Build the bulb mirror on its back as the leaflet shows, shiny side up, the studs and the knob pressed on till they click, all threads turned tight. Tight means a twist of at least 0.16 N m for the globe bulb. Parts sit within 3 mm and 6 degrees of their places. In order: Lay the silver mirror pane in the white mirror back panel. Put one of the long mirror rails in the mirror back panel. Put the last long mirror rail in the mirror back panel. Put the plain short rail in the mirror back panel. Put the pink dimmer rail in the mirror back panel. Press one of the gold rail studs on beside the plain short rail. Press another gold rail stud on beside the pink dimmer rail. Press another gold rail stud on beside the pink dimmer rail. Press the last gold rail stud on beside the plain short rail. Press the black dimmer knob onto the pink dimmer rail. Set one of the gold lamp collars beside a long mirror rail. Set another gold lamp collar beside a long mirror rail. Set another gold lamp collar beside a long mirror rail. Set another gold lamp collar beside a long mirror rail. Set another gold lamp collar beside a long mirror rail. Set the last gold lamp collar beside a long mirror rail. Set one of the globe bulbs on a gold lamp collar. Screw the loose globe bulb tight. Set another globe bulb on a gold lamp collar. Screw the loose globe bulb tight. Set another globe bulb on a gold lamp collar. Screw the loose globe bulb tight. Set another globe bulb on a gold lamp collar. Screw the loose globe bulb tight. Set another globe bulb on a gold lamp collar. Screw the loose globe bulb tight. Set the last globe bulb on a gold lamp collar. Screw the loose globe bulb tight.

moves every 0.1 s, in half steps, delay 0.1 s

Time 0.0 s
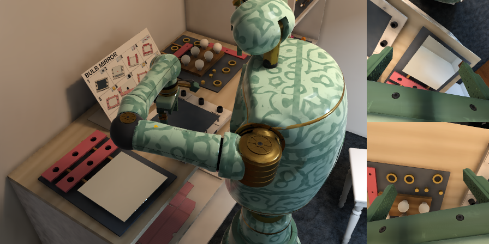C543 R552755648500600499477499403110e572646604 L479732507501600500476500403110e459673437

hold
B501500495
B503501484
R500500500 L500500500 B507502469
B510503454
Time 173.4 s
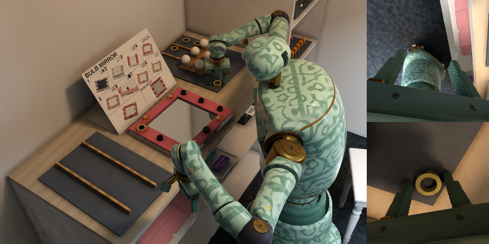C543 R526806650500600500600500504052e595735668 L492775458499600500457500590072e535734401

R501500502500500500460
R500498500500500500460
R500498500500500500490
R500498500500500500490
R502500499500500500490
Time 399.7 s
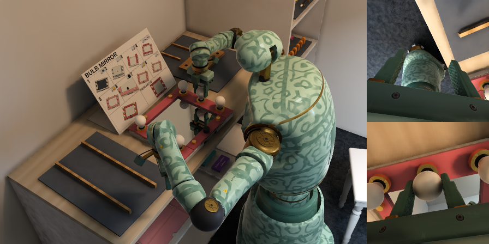C543 R506790613499600500579501438042e547756669 L473775481499600500474500596072e505734418

R502502503499462498500
R503500501500426500500
R503500501500394500500
R503498501498382501500
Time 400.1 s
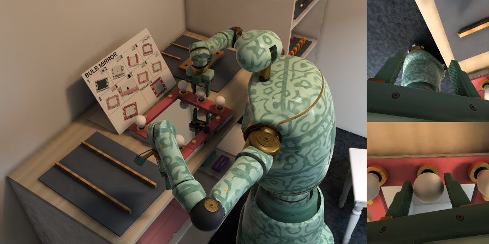C543 R506790613500600500594500465052e548754670 L473775481499600500474500596072e505734418

R500498500498378501500
R500498500498380501500
R500498500498380501500
R502498499498380501500
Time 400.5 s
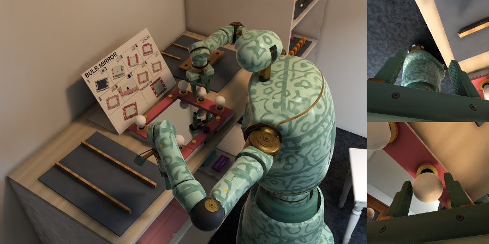C543 R506790613500600500586500551052e548748671 L473775481499600500474500596072e505734418

R502498499498380501500
R500498500498378501500
R500498500498380501500
R500498500499378503500
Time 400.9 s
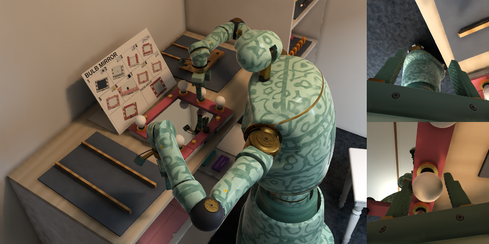C543 R506790613501600500514500599052e548744671 L473775481499600500474500596072e505734418

R500498500498378501500
R500498500498380501500
R502500499498378501500
R503500501498380501500
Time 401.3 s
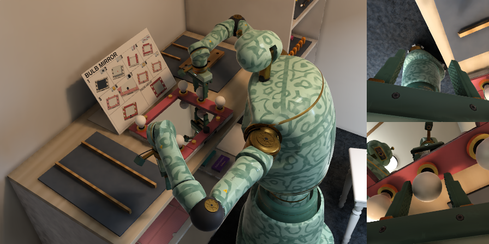C543 R506790613500600500431500573052e549740671 L473775481499600500474500596072e505734418

R500498500498380501500
R500498500498378501500
R500498500498378501500
R502498499500380500500
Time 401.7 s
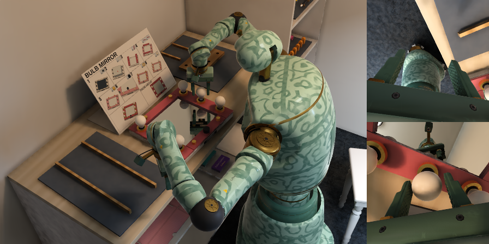C543 R506790613500600500400500491052e549737671 L473775481499600500474500596072e505734418

R502498499500390500500
R502500499500434500500
hold
R501500502500498500500
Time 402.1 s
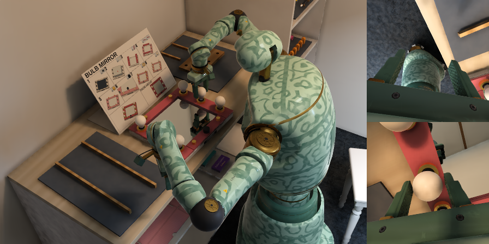C543 R506790613500600500432500427052e549734671 L473775481499600500474500596072e505734418

hold
hold
R502498499500516500460
R502498499500538500460
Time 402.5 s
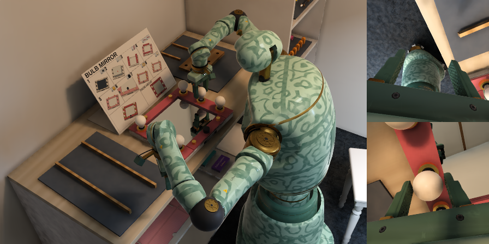C543 R506790613500600500431500427052e549734671 L473775481499600500474500596072e505734418

R500500500500574500460
R500500500500604500490e500508500
R500500500502618499490
R500500500502622499490
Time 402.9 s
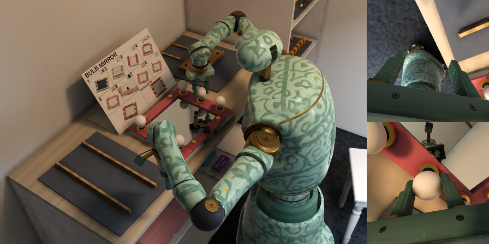C543 R506790613500600500402500478042e549736671 L473775481499600500474500596072e505734418

R500500500502622499500
R500500500502620499500
R500500500501622497500
R500500500501622497500
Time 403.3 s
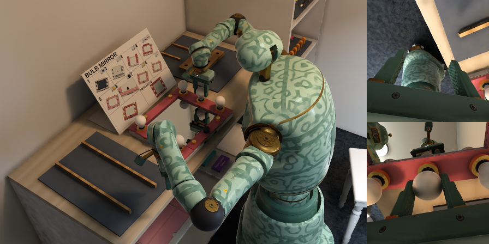C543 R506790613499600500423499564042e549739671 L473775481499600500474500596072e505734418

R500500500501620497500
R498500501499620498500
R498500501500620500500
R498500501500622500500
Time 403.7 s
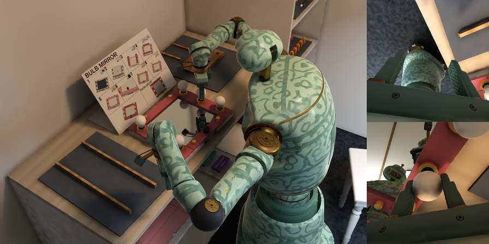C543 R506790613500600500500500600042e549743671 L473775481499600500474500596072e505734418

R498500501502624499500
R499500503502622499500
R499500503502622499500
R499500503502622499500
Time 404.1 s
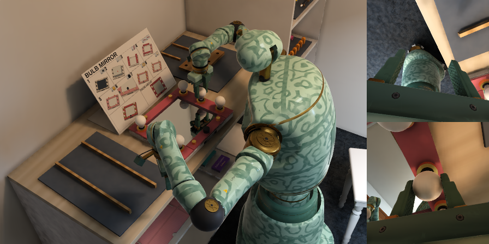C543 R506790613500600500579501561042e548748671 L473775481499600500474500596072e505734418

R499500503502620499500
R500500504502622496500
R502500503502622496500
R502500503502614496500
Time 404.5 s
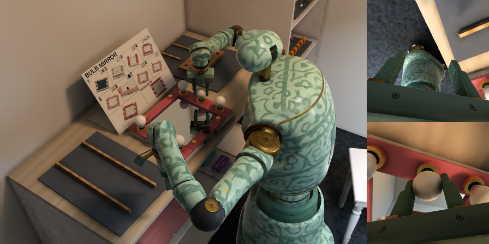C543 R506790612499600500597501477042e548753670 L473775481499600500473500596072e505734418

R502500503500572496500
R502500503498528497500
hold
hold
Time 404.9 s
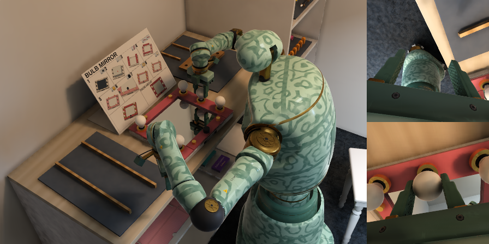C543 R506790613498600500578501438042e547757669 L473775481499600500473500596072e505734418

R501500502500500500500
hold
hold
hold
R500500500500500500500
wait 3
R501500502500496500510
R504500502501482497500
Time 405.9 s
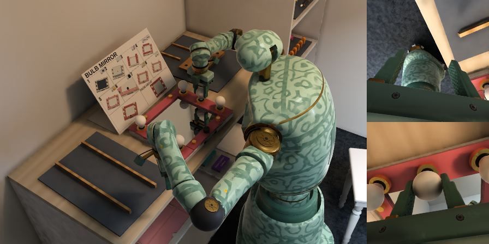C543 R506790613498600500578501437042e547757669 L473775481499600500474500596072e505734418

R504500502500460496500
R501500502499426498500
R500498500498396501500
R500498500498382501500
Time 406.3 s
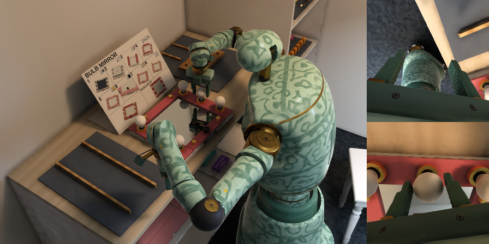C543 R506791613500600500596500473052e548754669 L473775481499600500474500596072e505734418

R500498500498380501500
R500498500498378501500
R502498499498380501500
R502498499498380501500
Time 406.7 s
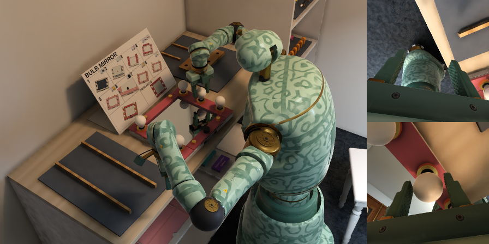C543 R506791613501600500581499559052e548749670 L473775481499600500474500596072e505734418

R502498499498380501500
R500500500498378501500
R500500500498378501500
R500498500498380501500
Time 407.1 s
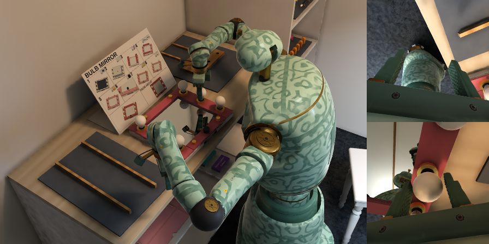C543 R506791613501600500505500600052e548744671 L473775481499600500474500596072e505734418

R500498500498380501500
R502498499498380501500
R502498499498378501500
R502498499498378501500
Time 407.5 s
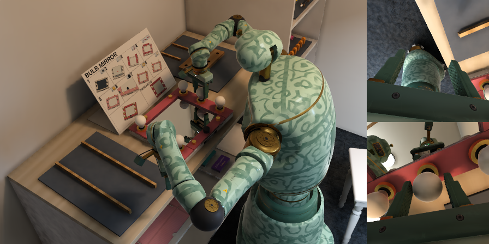C543 R506791613500600500425500566052e549740671 L473775481499600500474500596072e505734418

R500500500498380501500
R500500500498378501500
R500498500498378501500
R502498499500378500500
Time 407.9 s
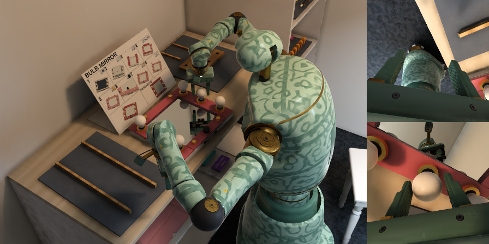C543 R506791613500600500402500483052e549737671 L473775481499600500474500596072e505734418

R502498499500388500500
R500498500500430500500
R501500502500474500500
hold
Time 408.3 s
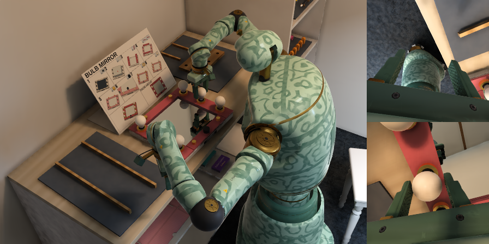C543 R506791613500600500432500426052e549734671 L473775481499600500474500596072e505734418

hold
R502498499500516500460
R502498499500538500460
R500500500500574500460
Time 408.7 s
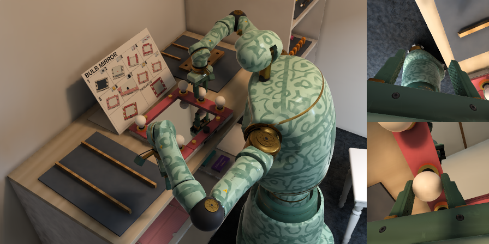C543 R506791613500600500427500432042e549734671 L473775481499600500474500596072e505734418

R500500500500604500490
R500500500500618500490
R500500500502622499490
R500500500502622499500e497510499
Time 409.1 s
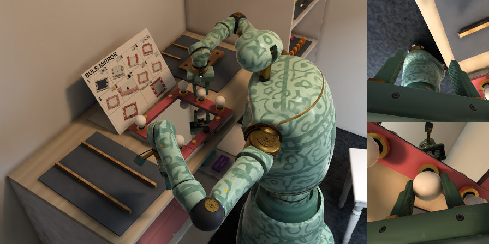C543 R506791613500600500400500502042e549737671 L473775481499600500474500596072e505734418

R500500500502620499500
R500500500501620497500
R500500500501622497500
R500500500501622497500
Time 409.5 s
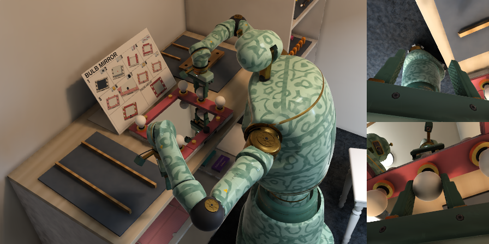C543 R506791613499600500439500579042e549740671 L473775481499600500474500596072e505734418

R500500500501622497500
R500500500501620497500
R500500500501620497500
R500500500501622497500
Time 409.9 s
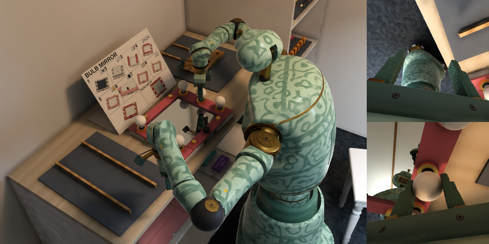C543 R506791613499600500524500597042e549745671 L473775481499600500474500596072e505734418

R500500500501620497500
R500500500501620497500
R500500500501620497500
R501500502501620497500
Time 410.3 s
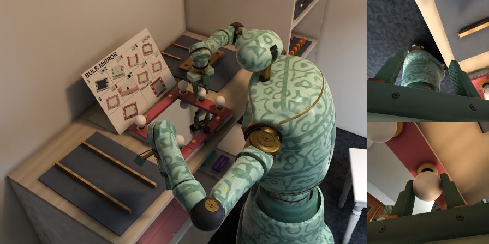C543 R506791613499600500591501542042e548750670 L473775481499600500474500596072e505734418

R501500502501622497500
R501500502500622496500
R501500502500612496500
R503500501500572496500
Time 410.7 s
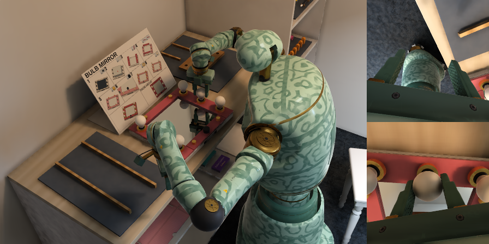C543 R506791613498600500590502456042e548755669 L473775481499600500473500596072e505734418

hold
R503500501
hold
R500500500500500500500
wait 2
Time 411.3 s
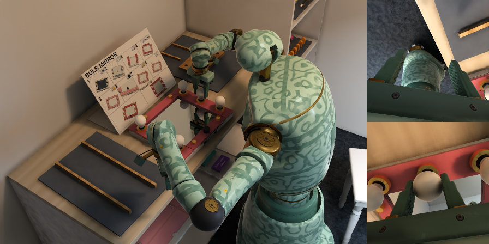C543 R506791613498600500578502438042e548757669 L473775481499600500474500596072e505734418

hold
R503500501498482497510
R503500501498460497500
R501500502499426498500
R500498500500396500500
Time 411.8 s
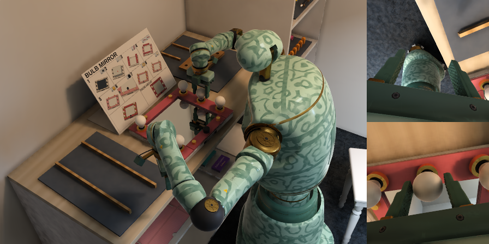C543 R506791613500600500586500449052e548756669 L473775481499600500474500596072e505734418

R502498499498384501500
R502498499498382501500
R503498501498378501500
R500498500498378501500
